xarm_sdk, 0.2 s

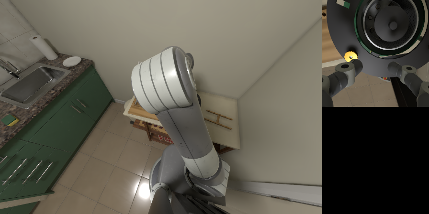R 496 157 1094, -1 -4 -100, -30 -95 5, 41, tips 0 -33 176, 30 125 157, 0 31 178, -30 125 157. Base. Camera 7 172 1708, 53 12 -84, 23 -97 0
arm.set_servo_cartesian([496.0, 157.2, 1093.8, 177.4, 0.1, -17.3])
arm.set_gripper_position(230)
arm.move_thumb(0.0, -33.4, 176.0)
arm.move_index(30.3, 124.7, 156.9)
arm.move_middle(0.0, 31.2, 178.2)
arm.move_ring(-30.3, 124.5, 156.9)
base.move(0.0, 0.0, 0.0)

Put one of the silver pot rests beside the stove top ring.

arm.set_servo_cartesian([508.5, 222.5, 1079.7, 177.5, -0.2, -13.3])
arm.set_gripper_position(232)
arm.move_thumb(0.0, -33.9, 175.9)
arm.move_index(30.3, 124.7, 156.4)
arm.move_middle(0.0, 31.5, 178.3)
arm.move_ring(-30.3, 124.6, 156.7)
base.move(-0.1, 0.0, 0.0)
